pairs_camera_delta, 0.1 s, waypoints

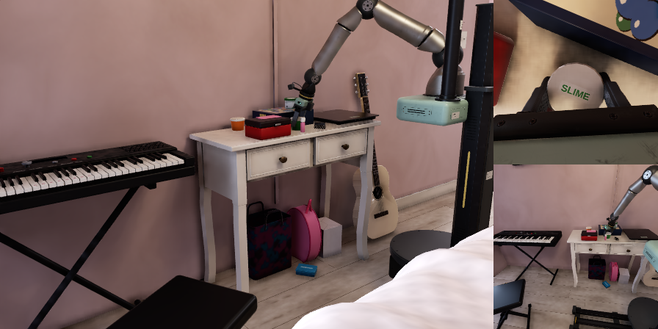R 233 -196 2031, -27 87 40, 48 -24 84, 66. Base. Camera 1132, -3 -97 -26

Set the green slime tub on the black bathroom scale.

position x=+0 y=-1 z=+0 grip=-18
